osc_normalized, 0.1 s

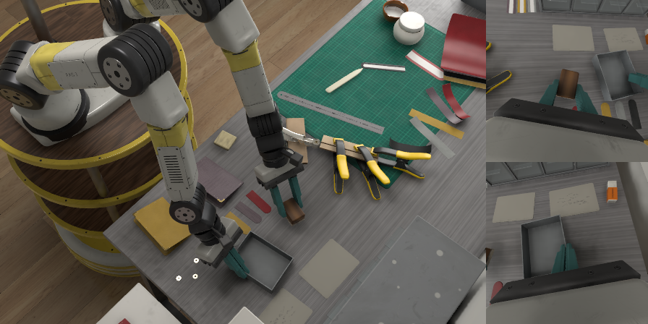R 680 -89 24, 54 7 -84, 13 -99 0, 1. L 662 114 49, 51 -16 -85, -29 -96 0, 39. Camera 977 -414 1301, -34 38 -86, 74 67 0

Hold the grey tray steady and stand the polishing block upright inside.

[0.000, 0.000, 0.000, 0.000, 0.000, 0.000, 1.00, 0.012, -0.051, 0.043, 0.002, 0.000, -0.110, 1.00]
